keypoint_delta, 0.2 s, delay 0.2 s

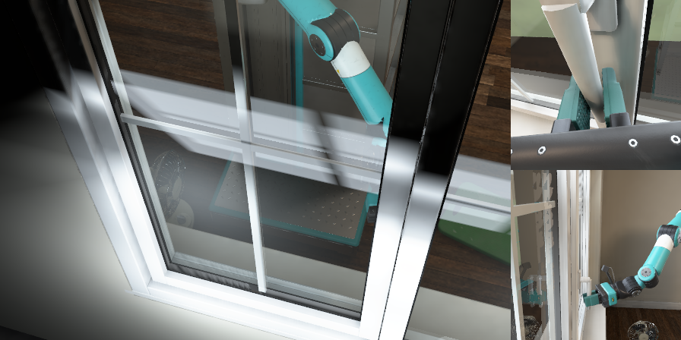R 218 1437 779, 4 17 -98, -100 0 -4, 17. Camera 2474, -5 83 56, 100 5 0

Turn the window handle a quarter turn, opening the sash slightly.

R490492502475518503508512504
